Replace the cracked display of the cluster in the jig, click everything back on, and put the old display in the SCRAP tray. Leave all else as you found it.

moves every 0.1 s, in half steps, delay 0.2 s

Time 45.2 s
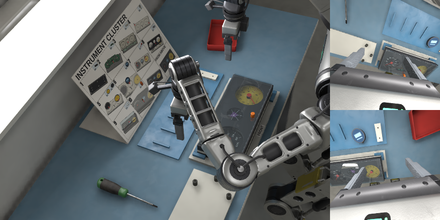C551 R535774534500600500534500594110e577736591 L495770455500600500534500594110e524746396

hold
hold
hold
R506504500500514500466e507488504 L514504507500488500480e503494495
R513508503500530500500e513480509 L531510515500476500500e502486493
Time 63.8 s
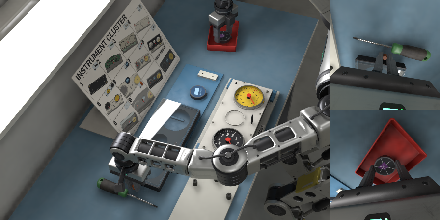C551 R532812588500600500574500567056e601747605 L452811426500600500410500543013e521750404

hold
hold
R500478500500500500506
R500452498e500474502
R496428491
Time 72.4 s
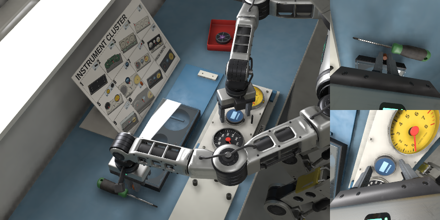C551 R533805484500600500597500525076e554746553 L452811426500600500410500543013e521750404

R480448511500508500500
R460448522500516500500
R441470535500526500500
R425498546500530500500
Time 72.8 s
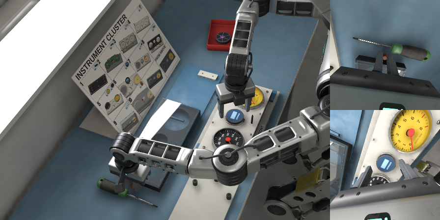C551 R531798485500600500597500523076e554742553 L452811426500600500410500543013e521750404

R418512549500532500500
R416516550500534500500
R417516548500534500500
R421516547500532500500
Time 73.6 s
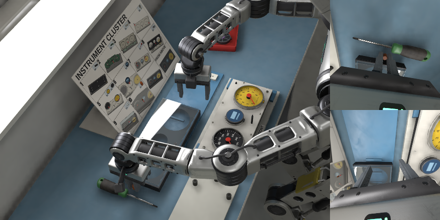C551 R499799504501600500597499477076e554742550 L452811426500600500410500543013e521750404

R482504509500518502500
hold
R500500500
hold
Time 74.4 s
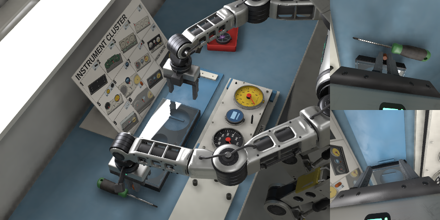C551 R492800508500600500590500457076e553743546 L452811426500600500410500543013e521750404

R500538500
R500540498
R500538498
R500530500
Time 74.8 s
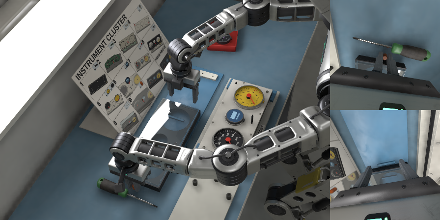C551 R492805508500600500590500457076e553746546 L452811426500600500410500543013e521750404

R498518492 L504500507
R494504485 L510500516
R491498482 L513500519
R492498484 L511500518
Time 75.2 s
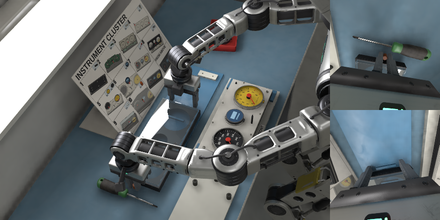C551 R491812507500600500590500457076e553749544 L453811427500600500410500543013e521750404

R494500485
L506500517
hold
hold
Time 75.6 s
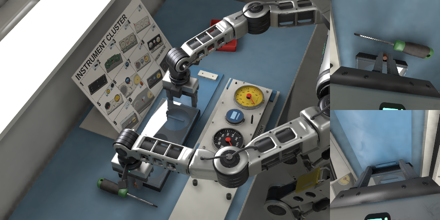C551 R490811506501600501591500458077e553749540 L454811428499600499409500542013e521750403

R497476486 L505478519
R497450486 L507452519
R501420487497502503500 L511420520
R512406489 L520404522
R538410495 L547412530
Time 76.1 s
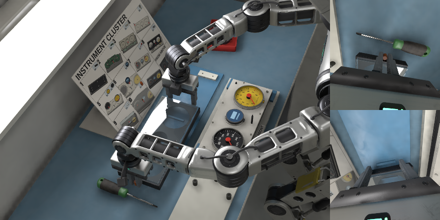C551 R490807506501600502591500458077e553746540 L454807428499600498409500542013e521749402

R566428502 L575430537
R589454509 L599456543e531486443
R602478512 L613480546e535494444
R609492514 L619494547e533496451
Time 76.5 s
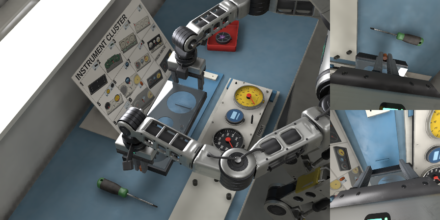C551 R499790508501600502591501458077e554738552 L462790430499600498409500542013e525742395

R611496514 L621498546
R609496514 L621498546
R609496514 L621498546
R607496515 L621498546
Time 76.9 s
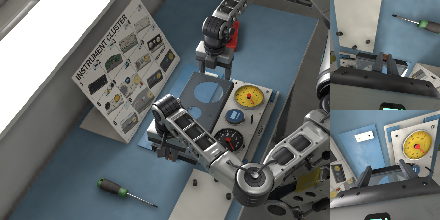C551 R522788514500600502591501458077e562737573 L485787437498600498409499542013e532741383

R604500513 L616504545
R580524507 L594526538
R549548500 L565550531
R521554493 L536556522
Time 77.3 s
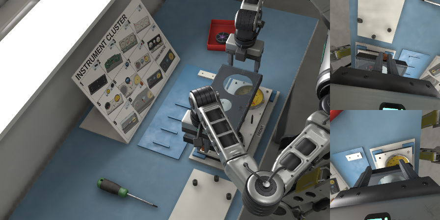C551 R545788521500600503590501457077e572737586 L508788443498600498409499542013e537742378

R503544487 L517546518
R496524484 L510526516
hold
L508500516
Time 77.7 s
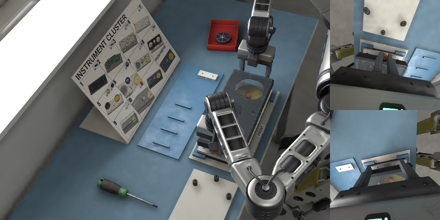C551 R553798523501600503590500457077e575743590 L516798445499600498409500542013e538745377

hold
hold
R490502486 L506506517
R490510486 L504512517
R490514486 L504516517
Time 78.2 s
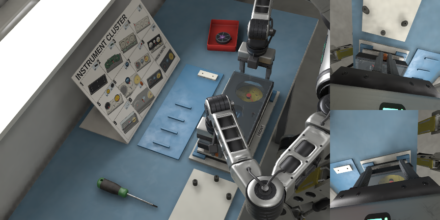C551 R553800522501600503590500457077e575744589 L516799445499600498409500542013e538745377

R492516485 L506516517
R494516485 L508518516
R494514485 L508516516
L508512516
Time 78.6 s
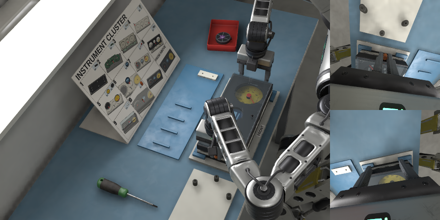C551 R553803523501600503590500457077e575745589 L515803445499600498409500542013e538746378

R493510487
hold
hold
R495502487 L506502517
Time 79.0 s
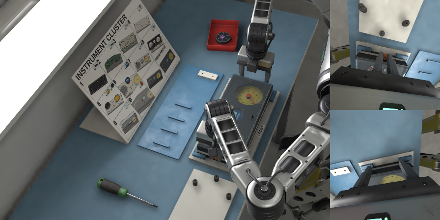C551 R553804523501600502590500457076e576746590 L515804445499600498409500542013e538746377

R495498487 L506496517
R495496487 L506494517
hold
hold
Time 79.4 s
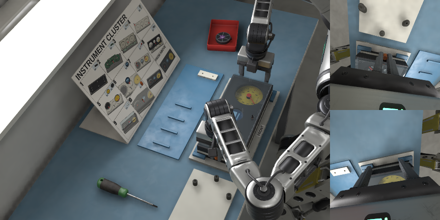C551 R553804523501600502590500457076e576746590 L515804445499600498409500542013e538747378

R500498502 L500498502
R508496516 L493496489
R513480526 L492480484
R513458526 L496460491
R517438535 L504438501
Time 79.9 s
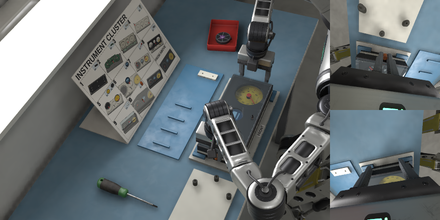C551 R553804524500600501590500457076e578746592 L515803444500600500410500543013e539746376

R526426547 L516428515
R531430556 L537448540498508500500e471482526
R529442557 L557476564498518500500e457490542
R522460548 L568494576500526498500e449496558
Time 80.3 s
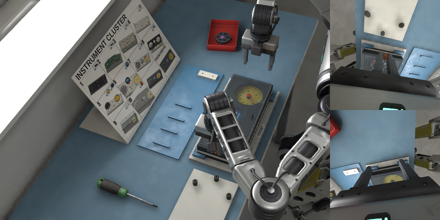C551 R557791532500600500590500457076e586740598 L516791444500600501410500543013e539743376

R516472533 L569502578500532498500
R508486516 L568504576502536500500
R501496506 L566504574502536500500
L560502567502536500500
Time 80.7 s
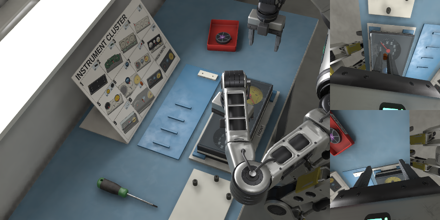C551 R562782542500600500590500457076e598735604 L529788459500600499419500558013e529742388

L551502557500536498500
R500500500 L537500542500536500500
L524500529500532500500
L514500515502520500500
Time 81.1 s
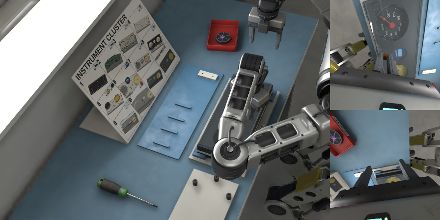C551 R562781543500600500590500457076e598735604 L542789474500600500438500578013e519743406

L506500507
hold
L500500502
hold
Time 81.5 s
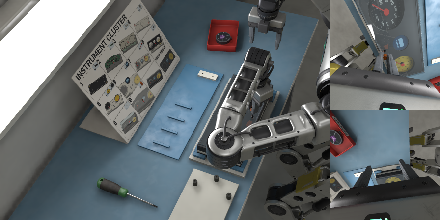C551 R562781543500600500590500457076e598735604 L546789478500600500451500587013e518743412

hold
hold
L500516500
L501532498
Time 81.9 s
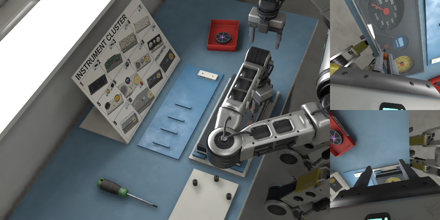C551 R562781542500600500590500457076e598735604 L546789478500600500450500587013e518743412

L501532498
L500524500
L500518500
L500516500
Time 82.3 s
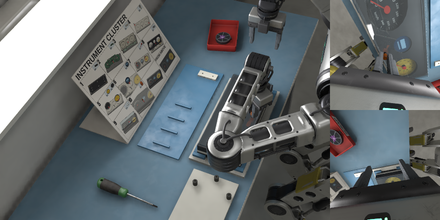C551 R562781542500600500590500457076e598735604 L546794478500600500450500587013e518746412

L500510500
hold
hold
L500502500
L500498500
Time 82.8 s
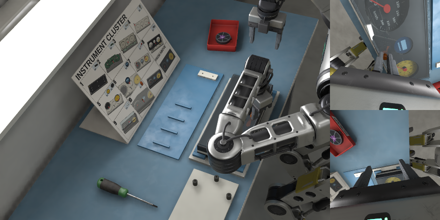C551 R563781542500600500590500457076e598735604 L546796478500600500450500587013e518748412

hold
hold
L500498500500500500528
hold
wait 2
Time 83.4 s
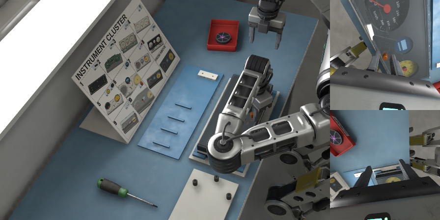C551 R562781543500600500590500457076e598735604 L546796478500600500450500587041e518748412

L500496500
L500482500
L500462498e499472502
L498442490e500458492
L492430477
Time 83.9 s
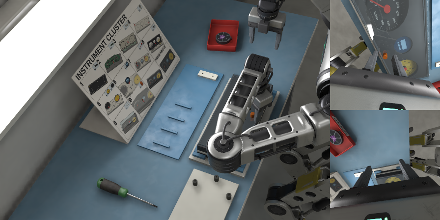C551 R562781542500600500590500457076e598735604 L546795478500600500450500587041e518747412

L482438453
L475454432
L476470428
L478482437
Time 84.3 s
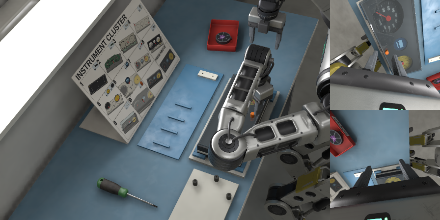C551 R562781543500600500590500457076e598735604 L544781473500600501450499587041e520739406

L482490451
L487492466
L494496483
L499498494
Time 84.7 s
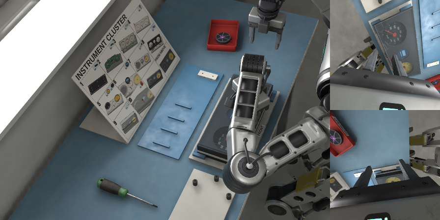C551 R562781542500600500590500457076e598735605 L540777460500600501450499587041e528738389

hold
L500500500
hold
hold
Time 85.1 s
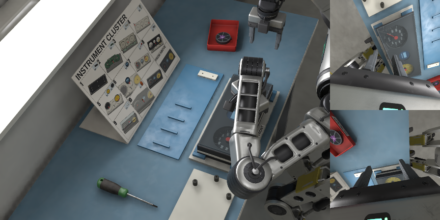C551 R562781543500600500590500457076e598735604 L539776457500600500450500587041e530738387

hold
hold
hold
hold
